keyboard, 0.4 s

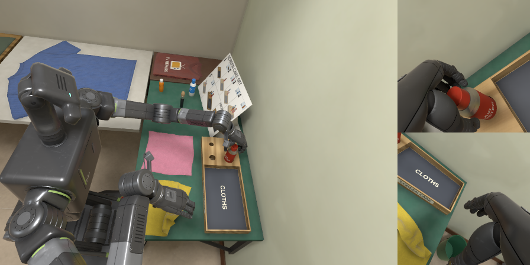R 28 748 268, 0 100 0, 100 0 3, 96, tips 15 -12 123, 21 106 124, 4 106 125, -13 107 122, -28 104 102. L 311 876 607, 0 100 2, -100 0 -1, 56, tips 15 -9 125, 21 -81 126, 4 -80 126, -12 -74 122, -27 -92 108. Base. Camera 1002, 12 78 62, 99 -15 0

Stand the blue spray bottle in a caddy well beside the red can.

R> s1 L> a21 r61 w33 q2 z9 thumb 0 -3 0 ring 0 -3 0 little -1 0 1
